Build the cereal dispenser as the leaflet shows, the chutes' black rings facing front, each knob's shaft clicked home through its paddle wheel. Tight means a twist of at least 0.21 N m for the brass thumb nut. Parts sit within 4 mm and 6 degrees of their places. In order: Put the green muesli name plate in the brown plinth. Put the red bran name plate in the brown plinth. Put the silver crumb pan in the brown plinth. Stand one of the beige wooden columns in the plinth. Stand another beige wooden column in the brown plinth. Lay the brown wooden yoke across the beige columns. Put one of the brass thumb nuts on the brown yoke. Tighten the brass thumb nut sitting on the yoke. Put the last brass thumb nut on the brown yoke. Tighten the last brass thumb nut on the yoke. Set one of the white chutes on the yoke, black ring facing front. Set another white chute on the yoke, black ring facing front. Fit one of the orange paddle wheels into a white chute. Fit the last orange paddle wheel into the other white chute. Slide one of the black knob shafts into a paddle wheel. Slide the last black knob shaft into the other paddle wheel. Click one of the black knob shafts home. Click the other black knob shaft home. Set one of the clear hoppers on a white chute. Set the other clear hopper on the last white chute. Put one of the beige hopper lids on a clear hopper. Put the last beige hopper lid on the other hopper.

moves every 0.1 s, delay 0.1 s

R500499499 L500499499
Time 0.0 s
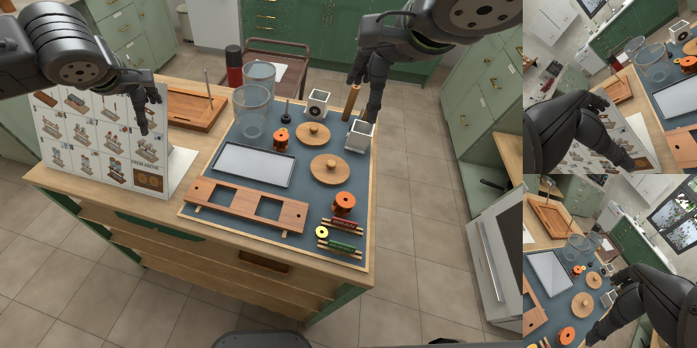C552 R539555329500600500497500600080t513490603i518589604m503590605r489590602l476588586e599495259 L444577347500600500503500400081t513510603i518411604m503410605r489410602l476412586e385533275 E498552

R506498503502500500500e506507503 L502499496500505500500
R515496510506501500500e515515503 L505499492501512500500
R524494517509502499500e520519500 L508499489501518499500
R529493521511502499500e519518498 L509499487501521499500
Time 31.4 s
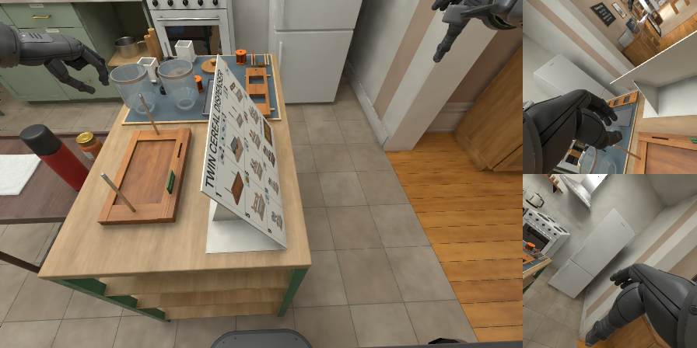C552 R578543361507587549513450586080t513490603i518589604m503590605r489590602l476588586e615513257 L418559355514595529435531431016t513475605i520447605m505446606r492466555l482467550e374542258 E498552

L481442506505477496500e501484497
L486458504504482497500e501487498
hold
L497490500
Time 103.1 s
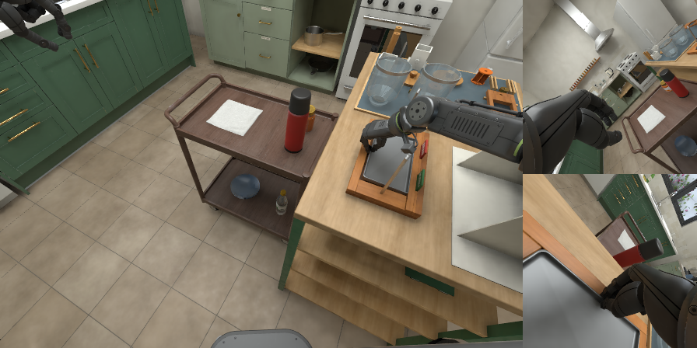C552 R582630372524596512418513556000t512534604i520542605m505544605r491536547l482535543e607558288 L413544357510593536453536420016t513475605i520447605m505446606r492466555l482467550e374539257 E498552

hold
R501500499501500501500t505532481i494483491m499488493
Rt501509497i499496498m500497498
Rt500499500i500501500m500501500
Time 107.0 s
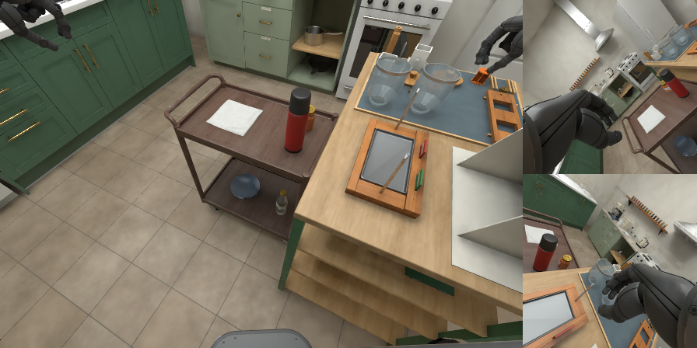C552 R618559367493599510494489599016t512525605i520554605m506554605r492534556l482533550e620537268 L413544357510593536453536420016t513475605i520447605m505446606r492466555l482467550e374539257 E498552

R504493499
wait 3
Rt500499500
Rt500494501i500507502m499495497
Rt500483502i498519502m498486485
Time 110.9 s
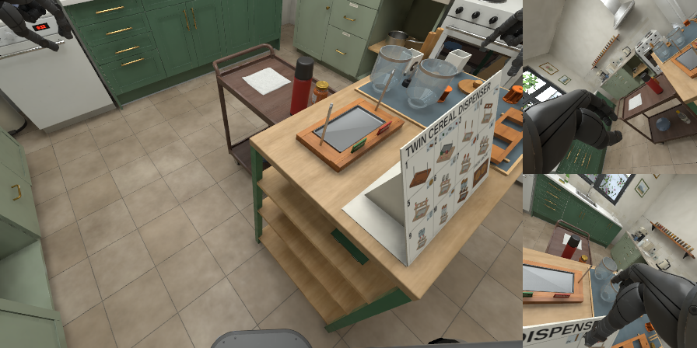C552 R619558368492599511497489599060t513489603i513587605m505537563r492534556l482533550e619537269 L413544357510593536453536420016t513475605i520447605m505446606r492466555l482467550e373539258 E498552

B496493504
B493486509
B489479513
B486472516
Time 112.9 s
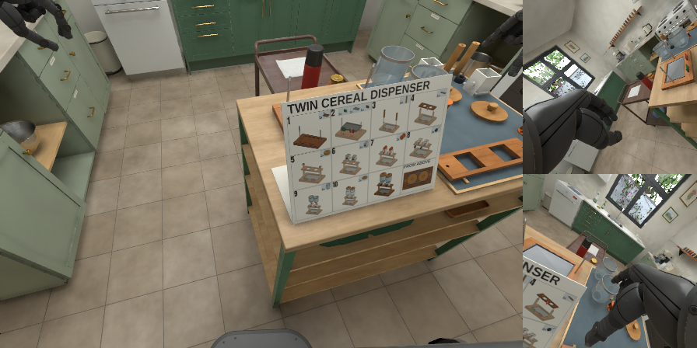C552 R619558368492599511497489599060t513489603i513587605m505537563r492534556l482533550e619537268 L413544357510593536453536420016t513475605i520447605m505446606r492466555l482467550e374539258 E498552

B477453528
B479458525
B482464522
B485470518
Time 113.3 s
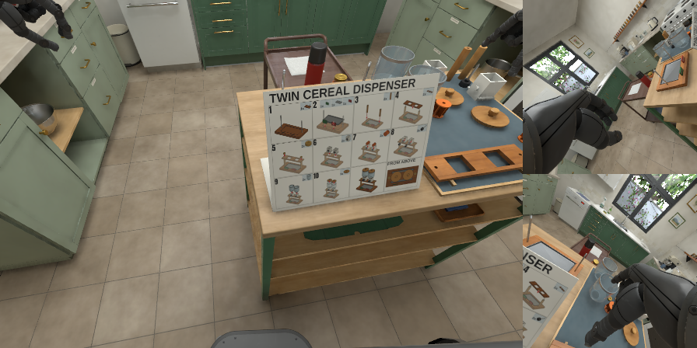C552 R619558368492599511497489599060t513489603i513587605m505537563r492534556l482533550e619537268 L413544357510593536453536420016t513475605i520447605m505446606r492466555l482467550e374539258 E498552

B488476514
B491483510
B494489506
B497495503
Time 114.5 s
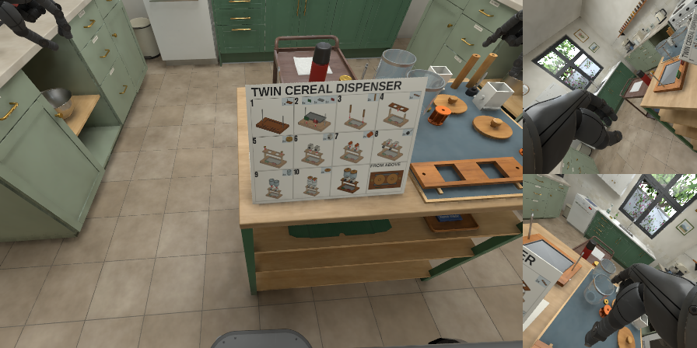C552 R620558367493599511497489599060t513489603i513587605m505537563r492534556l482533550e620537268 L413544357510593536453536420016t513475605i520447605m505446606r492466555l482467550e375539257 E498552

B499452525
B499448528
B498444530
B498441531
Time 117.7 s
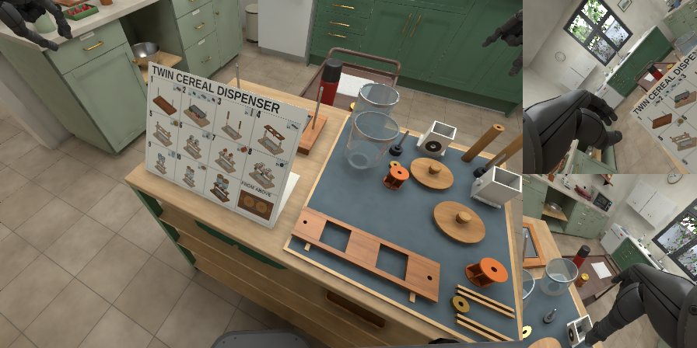C552 R619558367493599511497489599060t513489603i513587605m505537563r492534556l482533550e620537268 L413544357510593536453536420016t513475605i520447605m505446606r492466555l482467550e374539257 E498552

hold
hold
E499499
E483484
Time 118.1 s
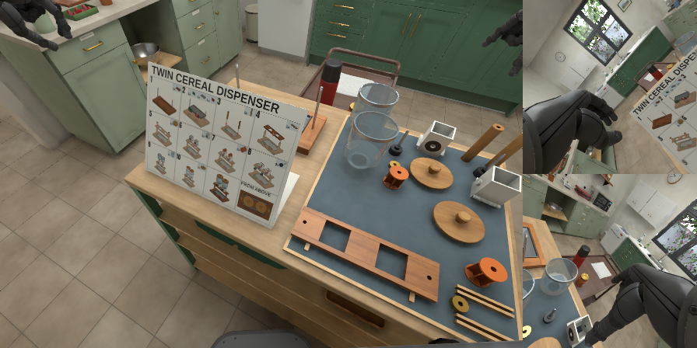C552 R619558367493599511497489599060t513489603i513587605m505537563r492534556l482533550e620537268 L413544357510593536453536420016t513475605i520447605m505446606r492466555l482467550e374539257 E498552

E456457
E427429
E411414
E417420
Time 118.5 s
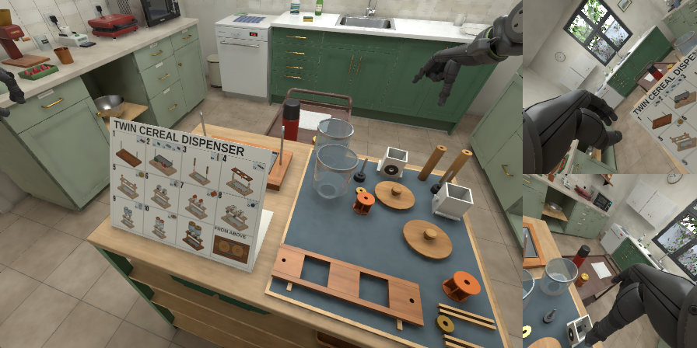C538 R581563390490599509472489595060t513489603i513587605m505537563r492534556l482533550e606542294 L384549328501593537474536410016t513475605i520447605m505446606r492466555l482467550e371544222 E483538

E444446
hold
hold
hold
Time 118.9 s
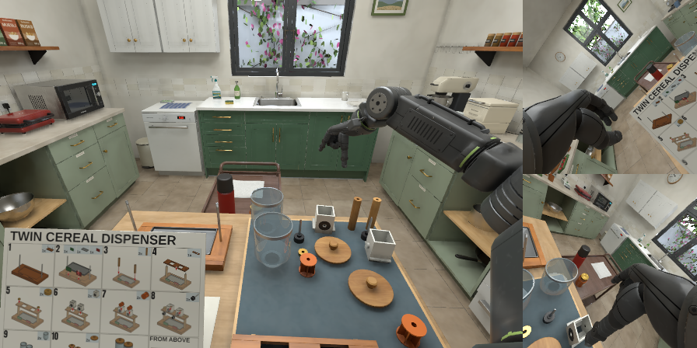C528 R548568402489599507455489588060t513489603i513587605m505537563r492534556l482533550e591547312 L367554303494593537492536407016t513475605i520447605m505446606r492466555l482467550e374549197 E472527

hold
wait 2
R510508502499506503500t500502501i500498501
R520518506499513505500t500508501i500492501
R528525509498518507500t500511501i500488500
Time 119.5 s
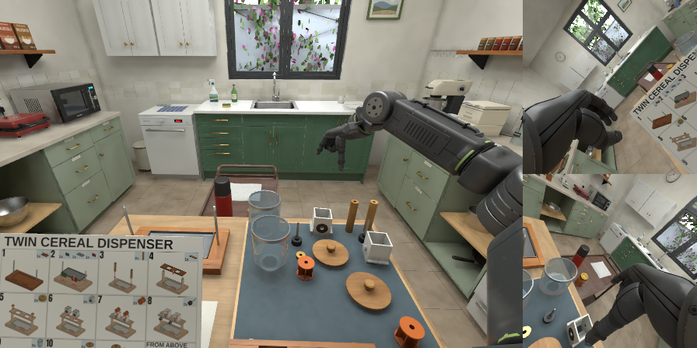C527 R550570403487599507459488591056t513491604i513583606m505537563r492534556l482533550e592548311 L366554303493593537492536407016t513475605i520447605m505446606r492466555l482467550e375549196 E472527

R530528510498520508500t500512501i500489500
R531529510497521509500i500490500
R531529510498521509500t500504499i500495500
R531529510498522508500t499504499i499496500
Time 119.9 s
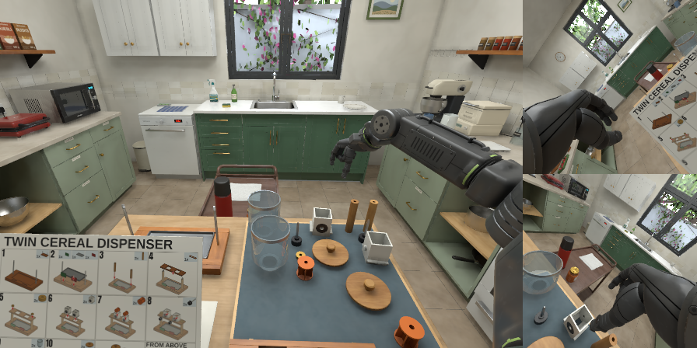C527 R559579406479597507482489598037t513504605i513570606m505537563r492534556l482533550e595551309 L366554303493593537492536407016t513475605i520447605m505446606r492466555l482467550e374549196 E472527

R531528510498521508500t499504500i499500500
R531528509498521508500t500510500i501486499m500500499r500500499l500500499
R531529509497521508500t500498500i500499500r500500499l500500501
R530529509497521508500t500500499i500502500r500500499l500500501
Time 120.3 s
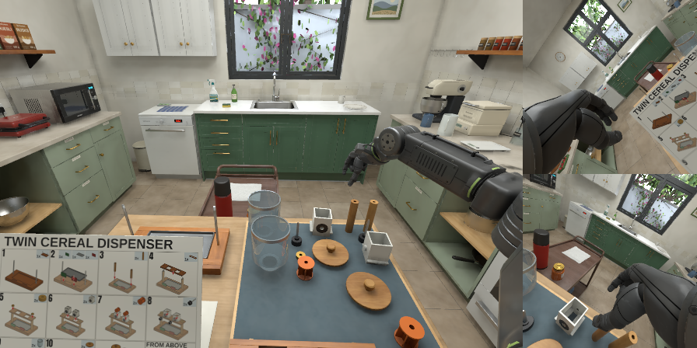C527 R569588410472595510506491599026t513510605i513562605m505537562r492534555l482533549e597554308 L366554303493593537492536407016t513475605i520447605m505446606r492466555l482467550e375549196 E472527

R530529510498522508500t500501499m500500501r500500501
R530529510498522508500
R530528510498521508500
R530528510498521508500
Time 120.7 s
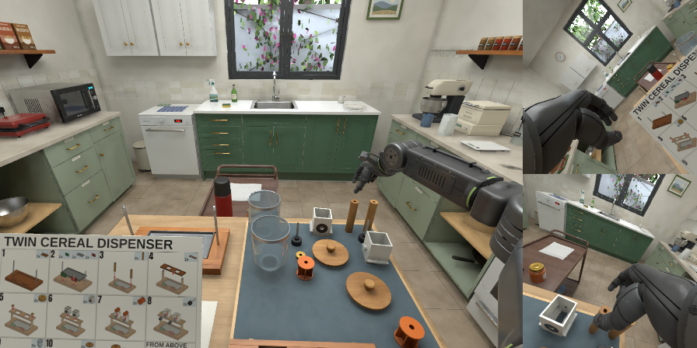C527 R578598413466593515530495595029t513511604i513568605m505537563r492534556l482533551e596557309 L366554303493593537492536407016t513475605i520447605m505446606r492466555l482467550e375549196 E472527

R529526509498520508500e490505508
R521519506499515506500r500500499e492502507
R512510502
R505503500500504501500
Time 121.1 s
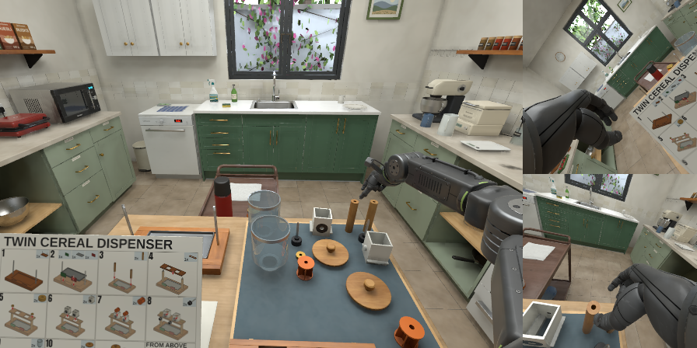C527 R585605416462591520546500589028t513511604i513568605m505537563r492534555l482533551e594558311 L366554303493593537492536407016t513475605i520447605m505446606r492466555l482467550e374549196 E472527

hold
hold
hold
R494511499
R490521500
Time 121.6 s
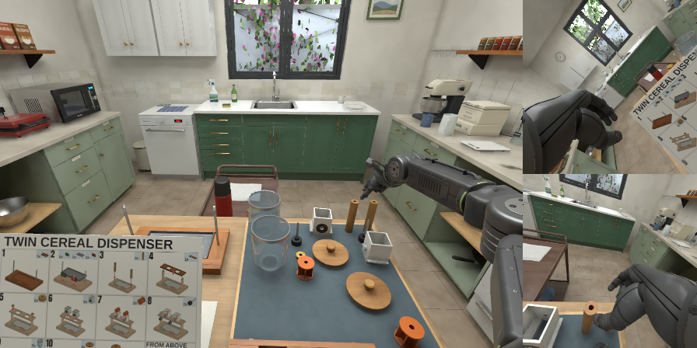C527 R586605416463591520547500588028t513511604i513568605m505537563r492534555l482533551e594558311 L366554303493593537492536407016t513475605i520447605m505446606r492466555l482467550e375549196 E472527

R487528501
R487528502
R489523502
R492518502
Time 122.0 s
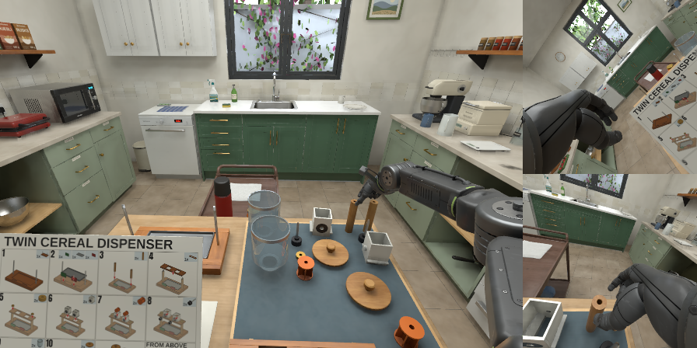C527 R582614417463591520547500588028t513511604i513568605m505537563r492534555l482533551e591561313 L366554303493593537492536407016t513475605i520447605m505446606r492466555l482467550e375549196 E472527

hold
R498505500
hold
hold
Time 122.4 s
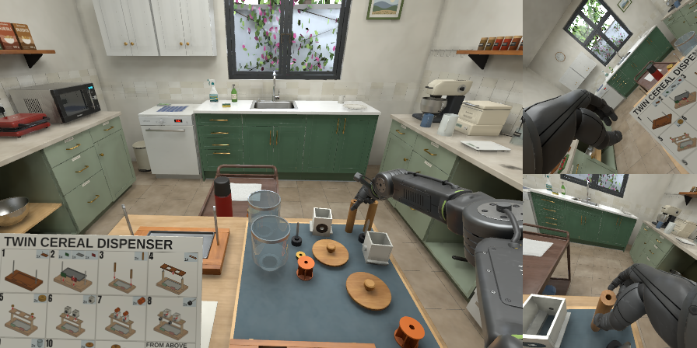C527 R581618418463591520547500588028t513511604i513568605m505537563r492534555l482533551e590562314 L366554303493593537492536407016t513475605i520447605m505446606r492466555l482467550e375549196 E472527

hold
Rt500503500i500497500
Rt500505500i500495500
Rt500505500i500495500
Rt500504500i500495500
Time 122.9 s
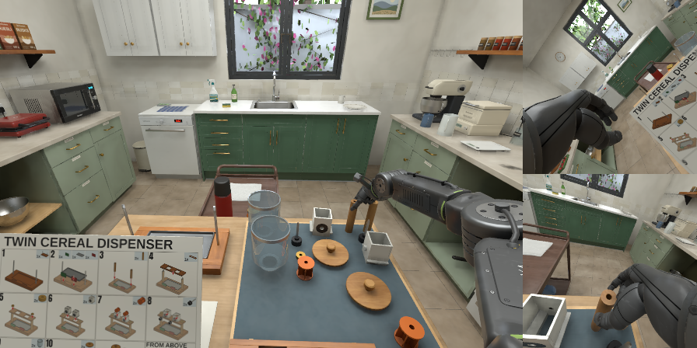C527 R581618418463591520547500588023t513514604i513564606m505537563r492534555l482533551e590562315 L366554303493593537492536407016t513475605i520447605m505446606r492466555l482467550e375549196 E472527

Rt500504500i500494500
Ri500494500
Rt500504500i500494500
Rt500504500i500494500
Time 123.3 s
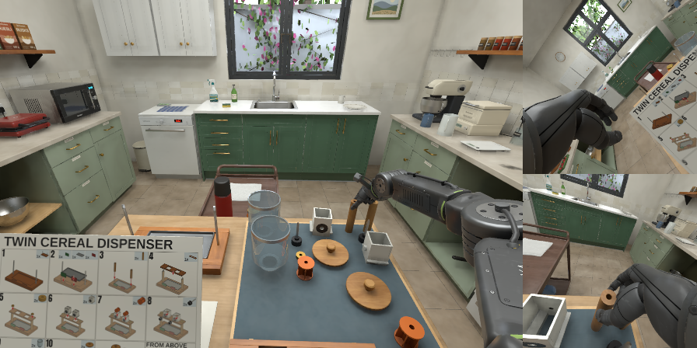C527 R581618418463591520547500588016t513519604i513558606m505537563r492534555l482533551e590562315 L366554303493593537492536407016t513475605i520447605m505446606r492466555l482467550e375549196 E472527

Rt500504500i500494500
Rt500501500i500497499
Rt500508498i501491497m500500499r500500499l500500499
Rt501515496i502484495m500500497r500500497l500500498
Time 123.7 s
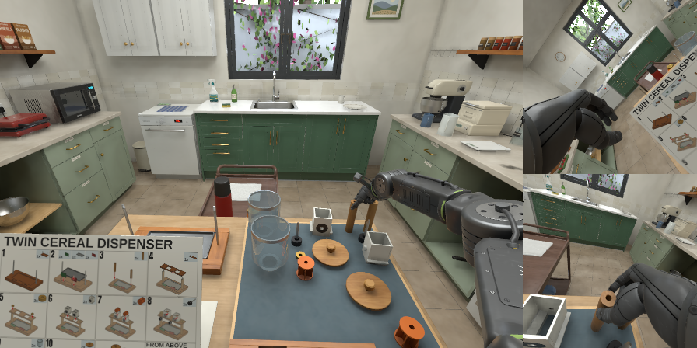C527 R581618418463591520547500588013t513520605i513555606m505537563r492534555l482533550e590562315 L366554303493593537492536407016t513475605i520447605m505446606r492466555l482467550e375549196 E472527

Rt501520494i503481493l501500498
Ri503482493m500500497l501500498
Rt502520494i504481493m500500497r500500498l501500498
Ri503481493r500500498
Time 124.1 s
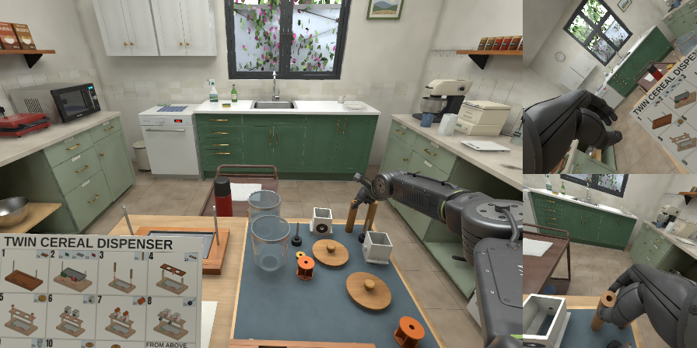C527 R581618418463591520547500588011t513521604i513553605m505537559r492534552l482533548e590562314 L366554303493593537492536407016t513475605i520447605m505446606r492466555l482467550e375549196 E472527

Rm500500497r500500498l500500498
hold
Rm500500498r500500498l500500498
R500497498m500500498r500501498
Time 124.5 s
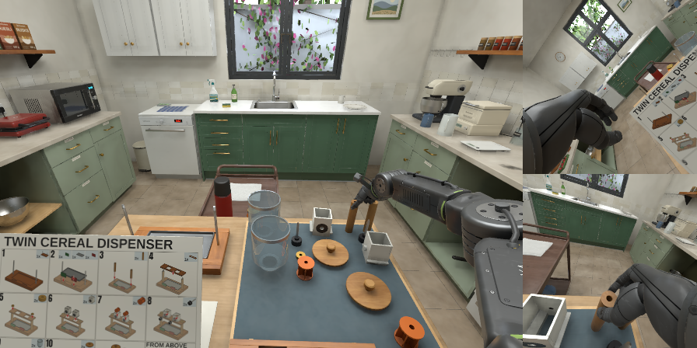C527 R581618418463591520547500588011t513521604i513553605m505537556r492533550l482533545e590562315 L366554303493593537492536407016t513475605i520447605m505446606r492466555l482467550e375549196 E472527

R500487498
R499475498m500500498r500501499l500501498
R497463498
R493456497
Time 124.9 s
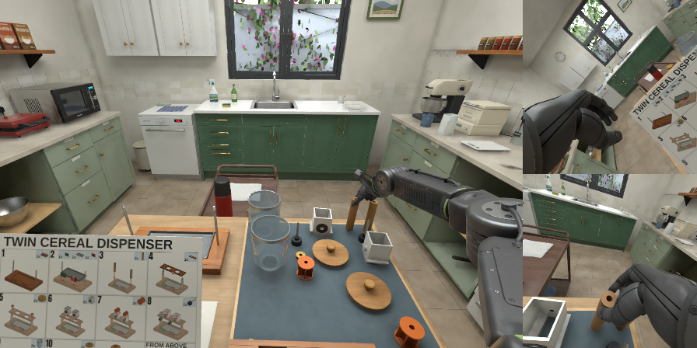C527 R581612418463591520547500588011t513521604i513553605m505537553r492534548l482534543e591560313 L366554303493593537492536407016t513475605i520447605m505446606r492466555l482467550e374549196 E472527

R483449495500499500500m500501499r500501499l500501499
R474444493e502480498
R466441492e500478497
R462440491
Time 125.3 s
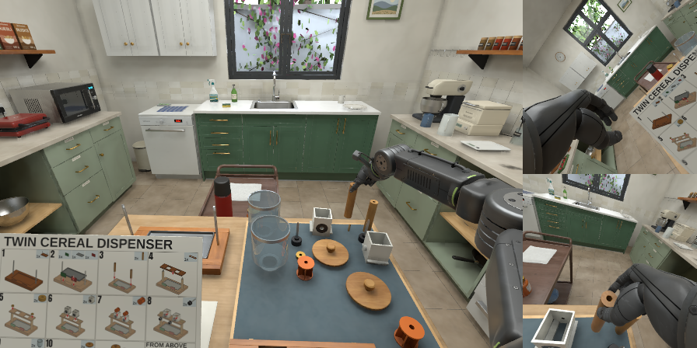C527 R574595417463591520547500588011t513521604i513553605m505538553r492535547l482535542e592554312 L366554303493593537492536407016t513475605i520447605m505446606r492466555l482467550e374549196 E472527

R460441490
R458442490500499500500
R455444489
R451447489
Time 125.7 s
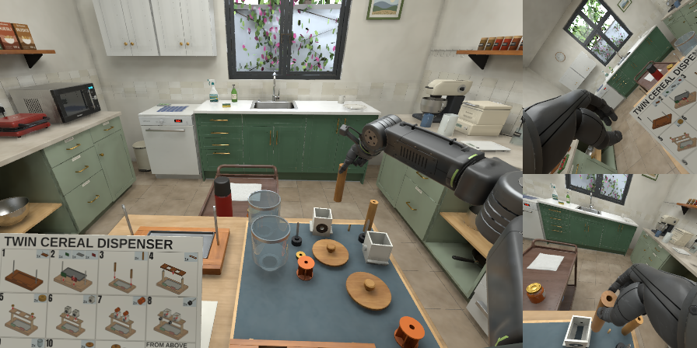C527 R560577414463591520546500589011t513521604i513553605m505538553r492535547l482535542e590548313 L366554303493593537492536407016t513475605i520447605m505446606r492466555l482467550e375549196 E472527

R447454488500499500500
R442462487e477478510
R437474486500499500500e475481511
R434483485500499500500e473482511
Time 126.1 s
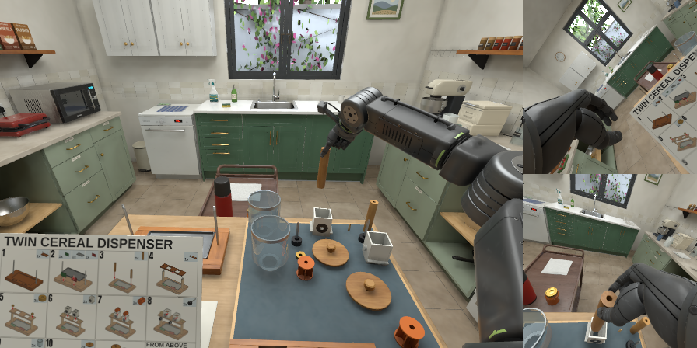C527 R543565411463591519546500589011t513521604i513553605m505538553r492535547l482535542e584542316 L366554303493593537492536407016t513475605i520447605m505446606r492466555l482467550e375549196 E472527

R432491484e471485512
R431496484500499500500e468488513
R430499484e464488513
R430500485500498500500e461489513
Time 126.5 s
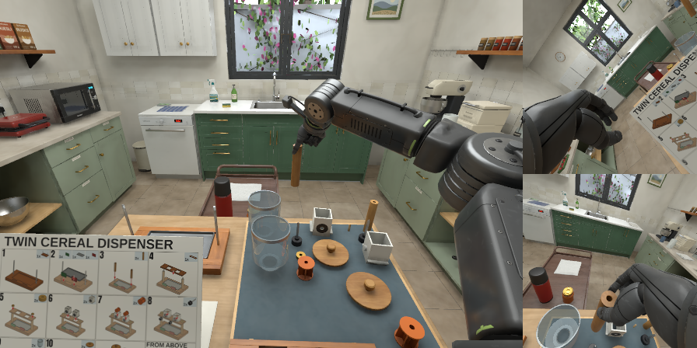C527 R520563406463591519545500589011t513521604i513553605m505538553r492535547l482535542e575537319 L366554303493593537492536407016t513475605i520447605m505446606r492466555l482467550e375549196 E472527

R430501485e458490512
R431502485e455491511
R431505484e453494510
R432508484500499501500e451496509
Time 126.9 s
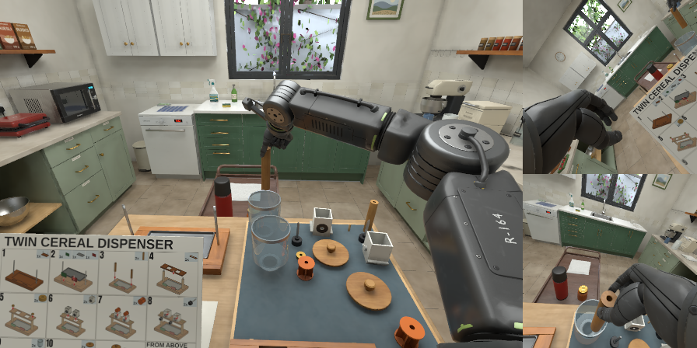C527 R498563402463591518544500590011t513521604i513553605m505538553r492535547l482535542e562534323 L366554303493593537492536407016t513475605i520447605m505446606r492466555l482467550e375549196 E472527

R432512484e449499508
R433515485e447502506
R433518485500499500500e444505504
R437517486e445507501
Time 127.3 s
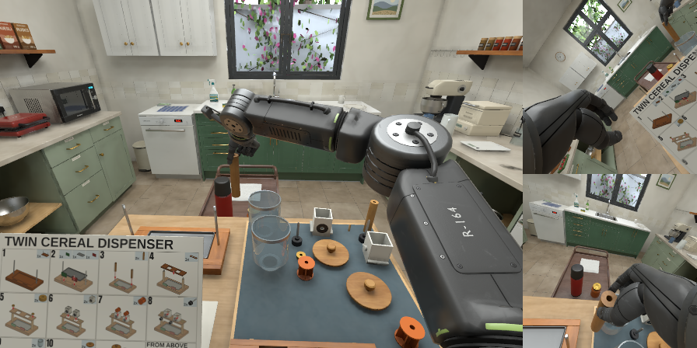C527 R476568398462591518543500590011t513521604i513553605m505538553r492535547l482535542e546534325 L366554303493593537492536407016t513475605i520447605m505446606r492466555l482467550e375549196 E472527

R455513489500499500500
R475507493
hold
hold
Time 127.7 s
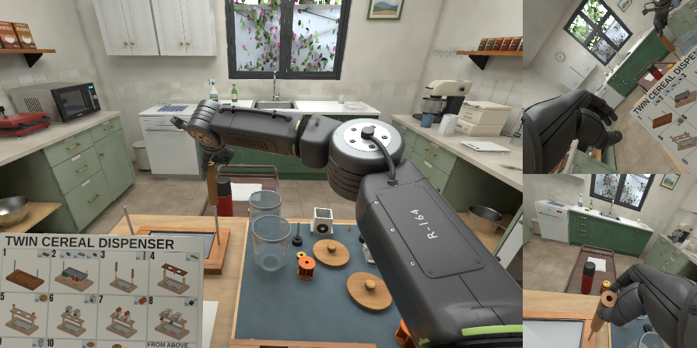C527 R465571396463591517543500590011t513521604i513553605m505538553r492535547l482535542e537535325 L367554303494593537492536407016t513475605i520447605m505446606r492466555l482467550e375549196 E472527

hold
hold
hold
hold
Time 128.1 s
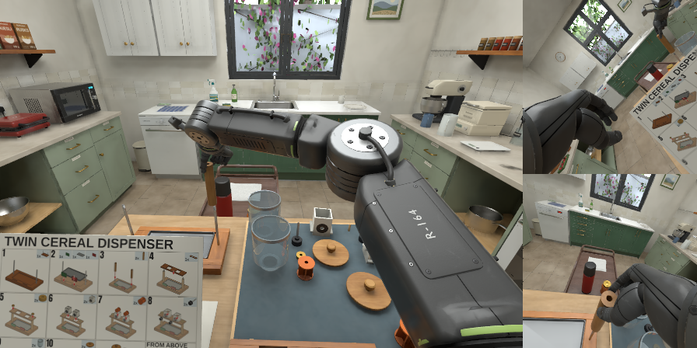C527 R464571396462591517542500591011t513521604i513553605m505538553r492535547l482535542e536535325 L366554303493593537492536407016t513475605i520447605m505446606r492466555l482467550e375549196 E472527

hold
R503500500
hold
hold
hold
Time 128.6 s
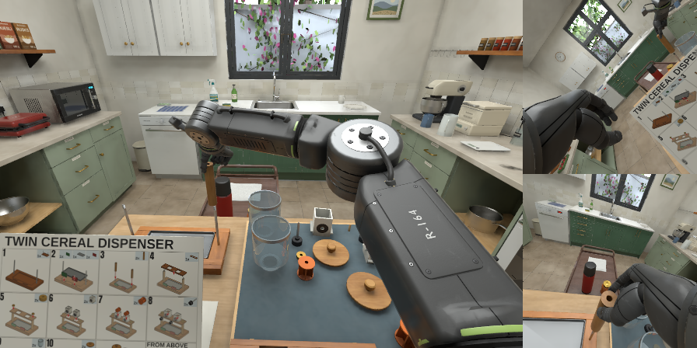C527 R465572396462591518542500591011t513521604i513553605m505538553r492535547l482535542e536535325 L366554303493593537492536407016t513475605i520447605m505446606r492466555l482467550e375549196 E472527

hold
R503503502
R504507504499500501500
R504507504
hold
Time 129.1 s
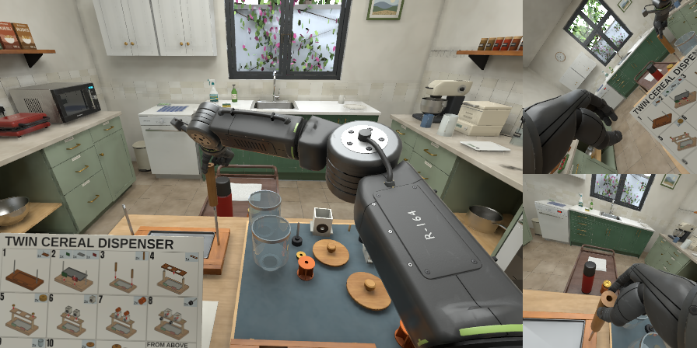C527 R465573397462591517543501591011t513521604i513553605m505538553r492535547l482535542e536537326 L366554303493593537492536407016t513475605i520447605m505446606r492466555l482467550e375549196 E472527

hold
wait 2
R502500500
R503502501499500500500
R503504502498500501500
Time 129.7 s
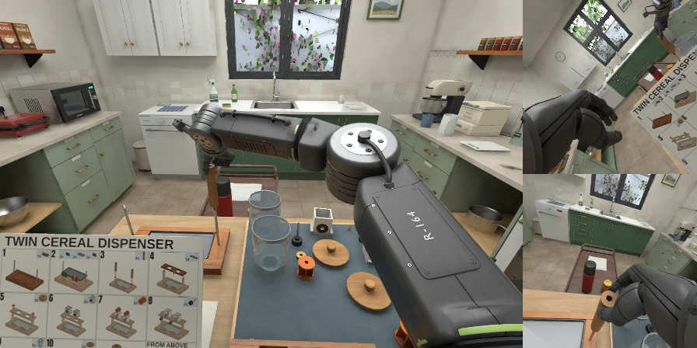C527 R465574397462591517542501591011t513521604i513553605m505538553r492535547l482535542e536537326 L366554303493593537492536407016t513475605i520447605m505446606r492466555l482467550e375549196 E472527

R504506502497500501500
R504506503497500502500
R504506503497500502500
R504505504497500502500
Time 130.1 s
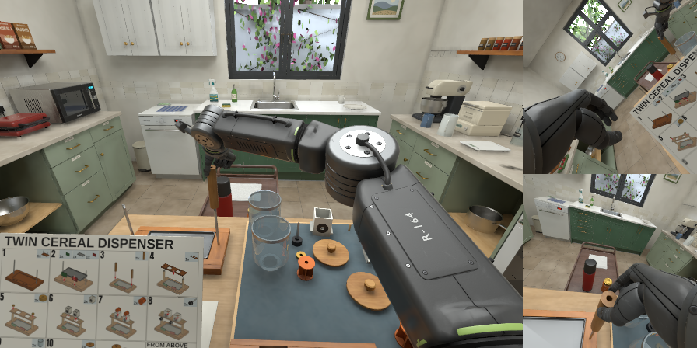C527 R466576398460591514542505590011t513521604i513553605m505538553r492535547l482535542e536539326 L366554303493593537492536407016t513475605i520447605m505446606r492466555l482467550e375549196 E472527

R504505504497500501500
R504505503
R502506500
R501506497501500500500
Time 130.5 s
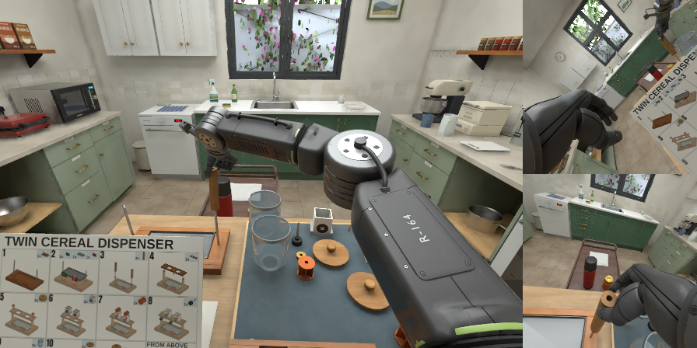C527 R466578400459591511542508590011t513521604i513553605m505538553r492535547l482535542e536540327 L366554303493593537492536407016t513475605i520447605m505446606r492466555l482467550e375549196 E472527

R500505495503500499500
R499504494504500498500
R499503493505500498500
R499504493504500498500
